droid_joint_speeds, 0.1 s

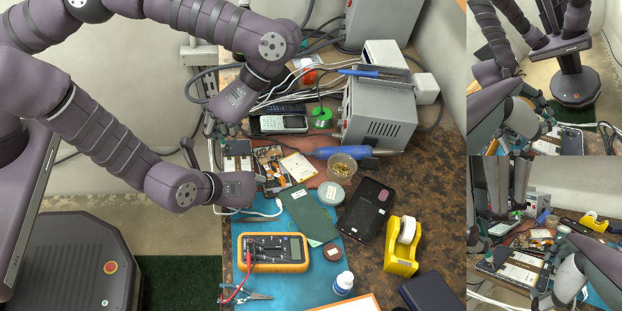R joints -42 49 -32 116 -33 -27 65, 637 15 796, 5 50 -87, 100 0 6, 39, tips 16 4 134, 15 82 135, 7 35 80, -9 32 70, -22 32 62. L joints -9 58 13 50 -3 105 -117, 608 103 889, -7 12 -99, 81 58 1, 3, tips 15 -33 139, 24 -49 140, 7 -53 141, -9 -29 61, -22 -33 54. Torso joints 423. Camera 605 -506 1549, 3 63 -78, 100 -4 1

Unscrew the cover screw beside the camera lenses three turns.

[0.00, 0.00, 0.00, 0.00, 0.00, 0.00, 0.00, 0.79, 0.000, 0.000, 0.000, 0.000, 0.000, 0.000, 0.000, 0.000, 0.000, 0.000, 0.000, 0.000, 0.000, 0.000, 0.000, 0.06, 0.03, 0.03, -0.10, 0.01, 0.05, -0.08, 1.00, 0.000, 0.000, 0.000, 0.000, 0.000, 0.000, 0.000, 0.000, 0.000, 0.000, 0.000, 0.000, 0.000, 0.000, 0.000, 0.000]
